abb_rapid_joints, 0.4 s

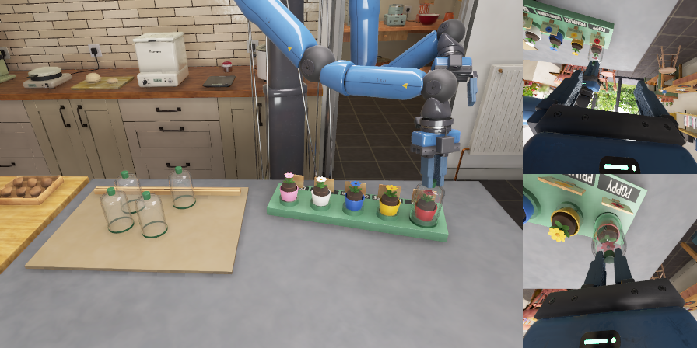R joints -33 46 48 -9 -84 39, 641 111 1034, 24 -3 -97, 9 100 0, 19. L joints 32 -2 135 42 -101 -42, 462 283 1161, 64 -37 -67, 50 87 0, 94. Torso joints 824. Base. Camera 1232 -469 1487, -84 22 -50, 27 96 -4
T_ROB_R: MoveAbsJ [-33.3,46.1,48.4,-9.0,-83.7,38.7], vmax, fine, tool0;
T_ROB_R: g_MoveTo 19.3;
T_ROB_L: MoveAbsJ [32.2,-2.3,134.9,41.9,-101.4,-41.7], vmax, fine, tool0;
T_ROB_L: g_MoveTo 94.0;
Set_torso [823.5];
Set_base [0.0,0.0,0.0];

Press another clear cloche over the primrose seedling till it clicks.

T_ROB_R: MoveAbsJ [-33.3,45.5,49.8,-9.2,-83.4,38.8], vmax, fine, tool0;
T_ROB_R: g_MoveTo 33.2;
Set_base [-0.1,-0.1,0.0];
